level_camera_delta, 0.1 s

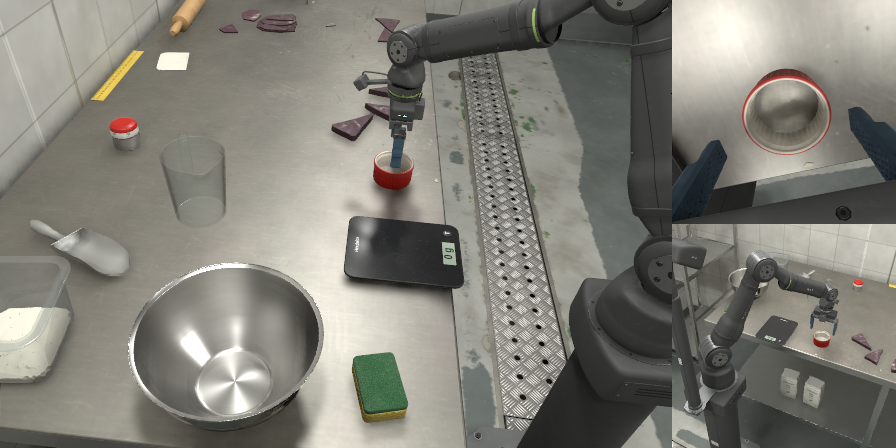R 163 633 978, 0 100 -1, 9 1 100, 110. Camera 1581, 3 66 75, 100 -5 0

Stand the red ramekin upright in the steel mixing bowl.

R501500502500500500501
